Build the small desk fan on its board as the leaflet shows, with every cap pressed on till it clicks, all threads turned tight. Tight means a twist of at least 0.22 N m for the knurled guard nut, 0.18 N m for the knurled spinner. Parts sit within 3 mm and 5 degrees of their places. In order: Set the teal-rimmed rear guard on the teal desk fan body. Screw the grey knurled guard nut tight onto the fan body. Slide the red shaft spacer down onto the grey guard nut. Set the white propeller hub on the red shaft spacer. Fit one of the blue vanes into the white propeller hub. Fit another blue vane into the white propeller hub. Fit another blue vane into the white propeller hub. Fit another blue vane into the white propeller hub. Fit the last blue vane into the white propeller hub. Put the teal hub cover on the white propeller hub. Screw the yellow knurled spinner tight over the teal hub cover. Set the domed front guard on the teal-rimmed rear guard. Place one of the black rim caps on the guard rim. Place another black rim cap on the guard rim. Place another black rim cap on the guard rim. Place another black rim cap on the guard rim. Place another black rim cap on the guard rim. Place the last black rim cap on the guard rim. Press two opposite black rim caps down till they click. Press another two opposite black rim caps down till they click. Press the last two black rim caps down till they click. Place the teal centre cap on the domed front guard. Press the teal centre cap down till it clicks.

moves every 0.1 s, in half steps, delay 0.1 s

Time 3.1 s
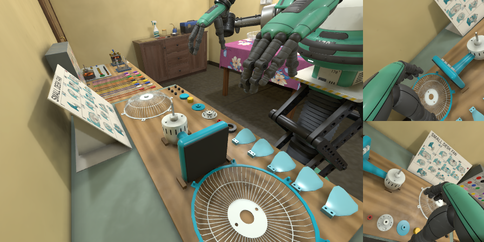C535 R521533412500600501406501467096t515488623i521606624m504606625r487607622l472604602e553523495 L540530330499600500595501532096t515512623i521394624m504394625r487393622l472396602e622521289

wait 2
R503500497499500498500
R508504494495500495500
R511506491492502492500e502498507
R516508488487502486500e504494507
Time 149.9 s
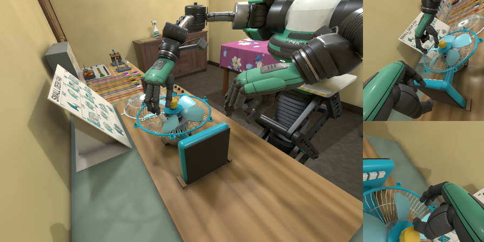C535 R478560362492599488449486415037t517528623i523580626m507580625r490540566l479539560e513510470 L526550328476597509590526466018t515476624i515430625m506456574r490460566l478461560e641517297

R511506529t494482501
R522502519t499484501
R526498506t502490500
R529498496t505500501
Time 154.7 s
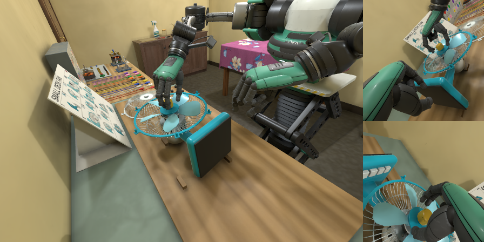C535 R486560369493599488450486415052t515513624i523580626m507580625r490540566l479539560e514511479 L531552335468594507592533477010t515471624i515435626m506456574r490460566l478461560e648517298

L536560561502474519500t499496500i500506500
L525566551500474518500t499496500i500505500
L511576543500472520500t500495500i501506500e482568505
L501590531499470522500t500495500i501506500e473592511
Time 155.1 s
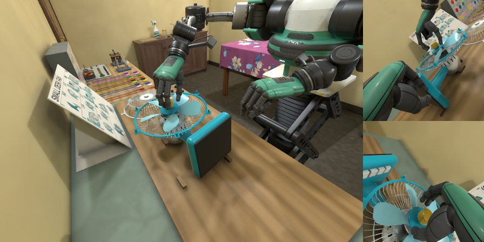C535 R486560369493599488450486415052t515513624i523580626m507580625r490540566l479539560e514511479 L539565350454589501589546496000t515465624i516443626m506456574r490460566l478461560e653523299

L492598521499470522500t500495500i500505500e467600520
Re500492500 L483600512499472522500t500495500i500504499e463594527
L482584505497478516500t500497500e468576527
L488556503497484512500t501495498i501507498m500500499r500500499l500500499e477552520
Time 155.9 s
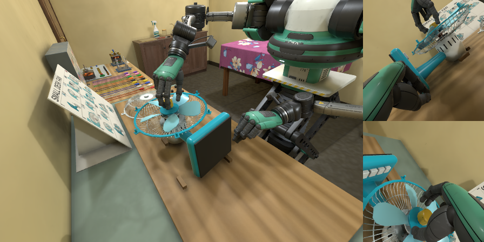C535 R486560369493599488450486415052t515513624i523580626m507580625r490540566l479539560e514510479 L535591353440579487577561517000t515462625i517451625m506456572r490460564l479461557e643549305

Lm500500499r500499500
L500500500t500495499i501500500m500500501l500500501
Lt501494498i501503499m500500501
L500500500m500500499r500500499l501500500
L497500496t500497499i500501500m500500499r500500499
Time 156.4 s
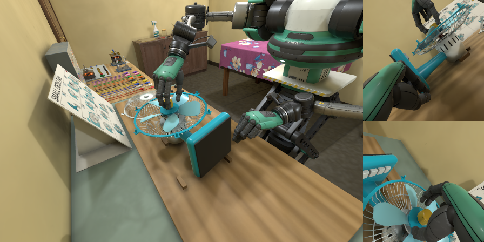C535 R486560369493599488450486415052t515513624i523580626m507580625r490540566l479539560e514510479 L535590353439578487577562517000t515461625i518450625m506456571r490459563l479460557e643549305

L494500495m500500501r500500501l500500501
L490498493t500495498i500502499m500500501r500500501l500500501
L490498493t500495498i500504498m500500499r500500499l500500499
L491498491
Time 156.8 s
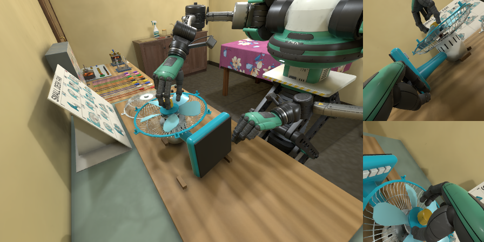C535 R486560369493599488450486415052t515513624i523580626m507580625r490540566l479539560e514510479 L534591352440579487577562517000t515461624i517449626m506456571r490459563l479460557e643549305

L491500491i501504499m500500498r500499498l500500498
L492500489
L493498490t501496499m500500499
L496498489r500500499
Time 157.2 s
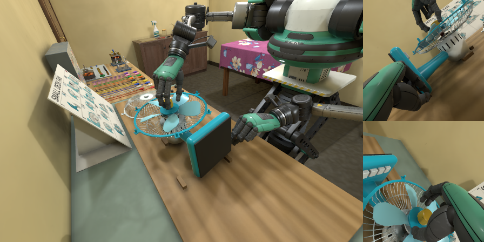C535 R486560369493599488450486415052t515513624i523580626m507580625r490540566l479539560e514510479 L532591350440579487577562517000t514460624i517449626m506456569r490459561l479460555e642549305

L496500489
L494500489
L494500489i500503499
L492500485499498497500
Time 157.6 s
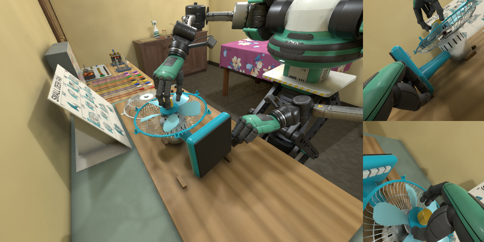C535 R486560369493599488450486415052t515513624i523580626m507580625r490540566l479539560e514510479 L531590349439579487577562517000t515460624i518450625m506456568r490459561l479460555e643548305

L492500485i500502499
L492500485t500496498
L492500485
L492500485i500502499
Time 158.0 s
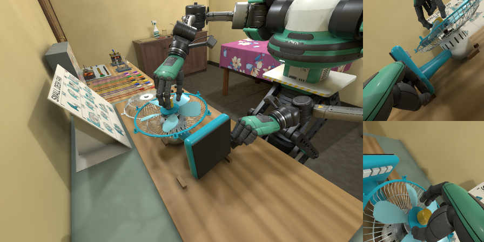C535 R486560369492599488450486415052t515513624i523580626m507580625r490540566l479539560e514510479 L530590347440579487577561517000t515461624i518450625m506457568r490459561l479460555e643547305

L492500485
L490500484
L490500484i501501500
L490498484t501497499
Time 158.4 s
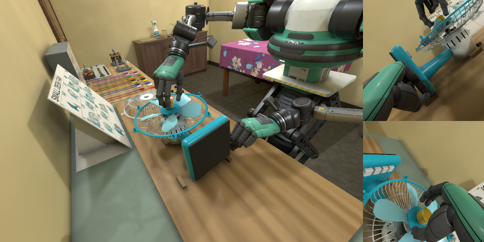C535 R486560369492599488450486415052t515513624i523580626m507580625r490540566l479539560e514510479 L529591345440579487577561517000t514461624i517450625m506457568r490459561l479460555e643547304

L493498488500500500500
L493498490
hold
hold
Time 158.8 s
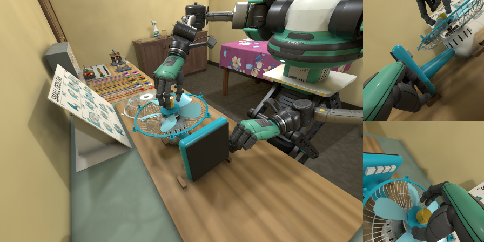C535 R486560369493599488450486415052t515513624i523580626m507580625r490540566l479539560e514510479 L528591342440579487577561517000t515462624i518451625m506457568r490459561l479460555e643546304

hold
L495498497
L491498496
L487498494
L485498495i500499500
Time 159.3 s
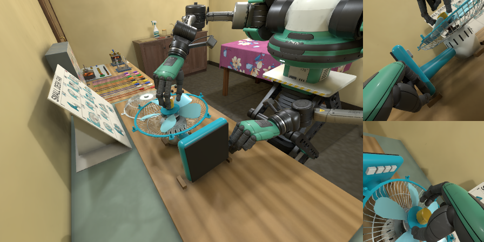C535 R486560369492599488450486415052t515513624i523580626m507580625r490540566l479539560e514510479 L527591341440579487577561517000t515462624i518451625m507457568r490459561l479460555e643546304

L482498496
L500500504
Lt500497498
Lt500497499
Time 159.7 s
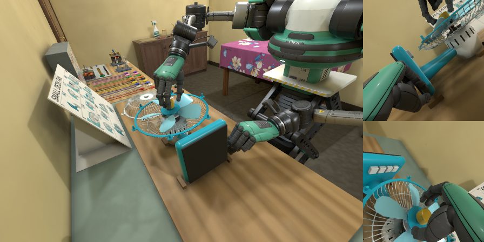C535 R486560369492599488450486415052t515513624i523580626m507580625r490540566l479539560e514510479 L527590341440579487577562518000t515461624i518449625m507457568r490459561l479460555e643546304

hold
hold
Li500502499
L499498502
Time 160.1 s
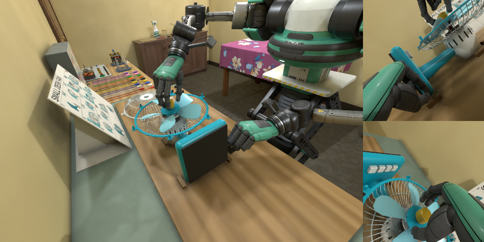C535 R486560369493599488450486415052t515513624i523580626m507580625r490540566l479539560e514510479 L527591341440579487577561517000t514460623i518448625m506456568r490459561l479460555e642547304

L494498499
L491498496t500497499
L490500493499500502500t500502501i499498501m500500506r500501505l500501505
L486500491
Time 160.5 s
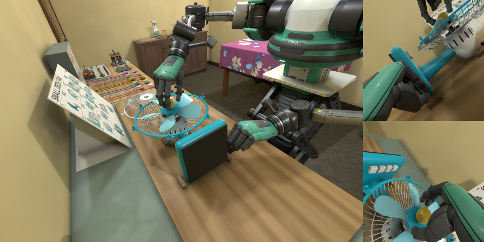C535 R486560369492599488450486415052t515513624i523580626m507580625r490540566l479539560e514510479 L526590341440579487577561517000t514460623i518449625m506457568r490459561l479460555e642547304

L484500492
L498500499t501499500i500499500
Lt501497500
Li499500500
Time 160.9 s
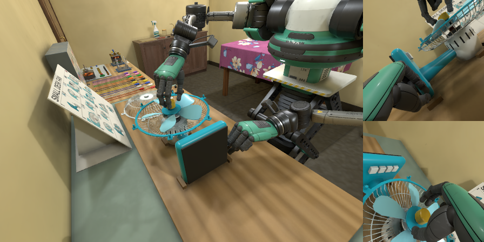C535 R486560369492599488450486415052t515513624i523580626m507580625r490540566l479539560e514510479 L526591341439578486576562517000t515462624i517448626m507458572r491460566l478461560e642547304

Lt500497500
Lt500500499l501500499
Lt501497499i501505499m499498500r499500498l501499498
L496496498t501493498i502508497r500500497l501500497
L504496502502500496500t501488496i502513495m500499498r500500497
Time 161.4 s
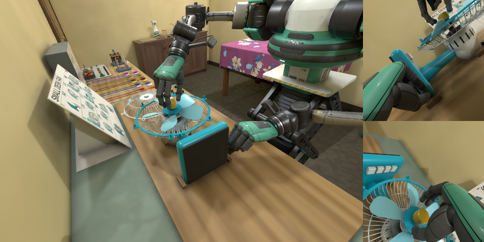C535 R486560369492599488450486415052t515513624i523580626m507580625r490540566l479539560e514510479 L526591341439578486576562517000t515460624i517448626m506458570r490460565l479461559e642547305

L510494507t501493498i501507497m500500497r500500497l501500497
L521490512t501497499i501502499r500500497
L527482513499504497500t501498499i501502499m500499498l500499498
L527466508501510494500r500499499
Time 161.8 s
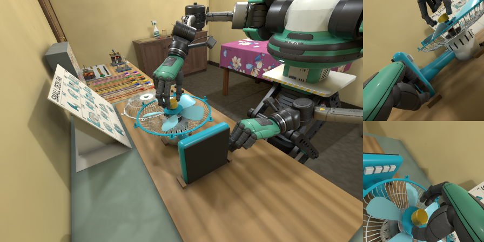C535 R486561369493599488450486415052t515513624i523580626m507580625r490540566l479539560e514510479 L528590342440579487577561518000t514459624i517449625m506458568r490460561l479461556e643547304

L522446501501516487500
L518422495502526481500m500499501
L516406490502532477500
L507406481502532477500
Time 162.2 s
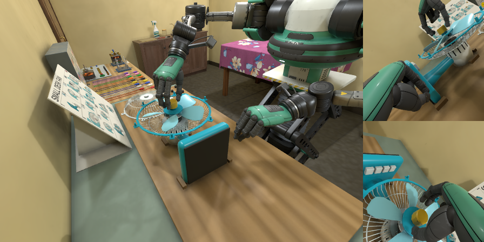C535 R486560369493599488450486415052t515513624i523580626m507580625r490540566l479539560e514510479 L534577343447585495585553506000t515460624i517448625m506456568r490459560l479460555e649537301

L495416473502528481500
L484424468502526481500
L473430463500526480500
L464434459498528481500
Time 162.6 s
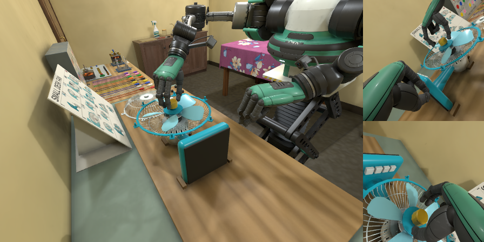C535 R486560369493599488450486415052t515513624i523580626m507580625r490540566l479539560e514510479 L533562339458591503590542491000t515460624i517448625m506456568r490459560l479460555e652523299

L463442456498528481500e455474492
L466458460498528481500e450480494
L471474469497526483500
L483488485498516490500
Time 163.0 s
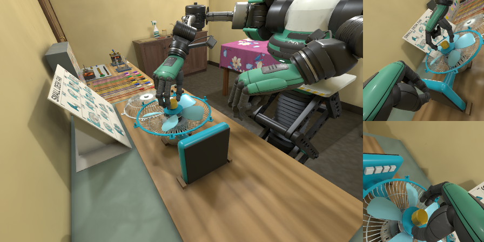C535 R486560369492599488450486415052t515513624i523580626m507580625r490540566l479539560e514510479 L526550329474596509592528471000t515460624i517448625m506456568r490459560l479460555e643518297

hold
hold
hold
hold
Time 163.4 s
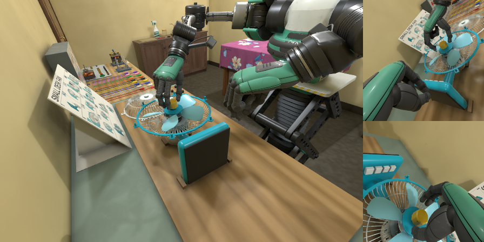C535 R486560369493599488450486415052t515513624i523580626m507580625r490540566l479539560e514510479 L524549328477597509591525466000t515460624i517448625m506456568r490459560l479460555e639518297

R500500500503484499500t500504500i500497500m500497500
R499500502505464498500t500505500i500495500m500495500
R499500502506444496500t500501500i500499500m499500500
R499500502508432497500t500506500i500497500m499497500r500500499l500500499
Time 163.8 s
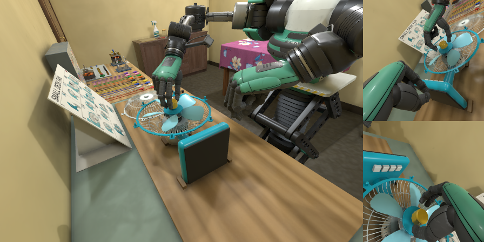C535 R486561369495599490464489407045t515516624i523577626m507576625r490540566l479539560e514510479 L524549328477597509591525467000t515460624i517448625m506456568r490459560l479460555e639518297

R499500502510422498500t500502500m500499500r499500500l500501500
R502500501510414498500t500505499i500496499m500496499r500500499l500500499
R502500501509414500500t500499500i500499500m500499500r500500501l501500500
R504500502508418502500t500499500
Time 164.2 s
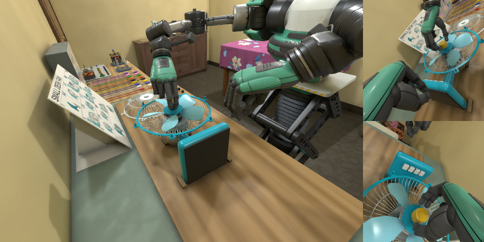C535 R486561370501600495519495402039t515520624i523574625m506574625r490540566l478539559e513516472 L524549328477597509591525467000t515460624i517448625m506456568r490459560l479460555e639518297

R504500502507436503500 L500498500500502500500
R502500501505458503500m500501500
R500498500504478502500e504492473
R500498500 L502500501
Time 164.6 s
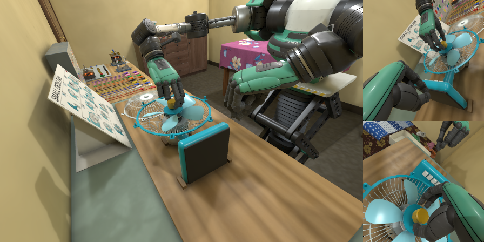C535 R486561370500600500555500417041t515519624i523575626m506575625r490540566l479539559e513518459 L524549328477597509591525466000t515460624i517448625m506456568r490459560l479460555e639518297

hold
hold
R500502500t500501500i500498500m500499500
R499506502t500504500i500495500m500495500
Ri500495500
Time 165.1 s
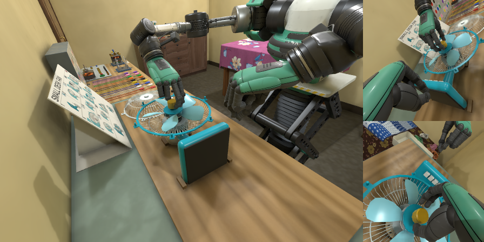C535 R486561370500600501557501418041t515519624i523574626m506575625r490540566l479539559e513517457 L524549328477597509591525466000t515460624i517448625m506456568r490459560l479460555e639518297

Rt500504500i500494500m500495500
Rt500503500i500494500m500495500
Rt500503500i500494500m500495500
Rt500503500i500494500m500495500
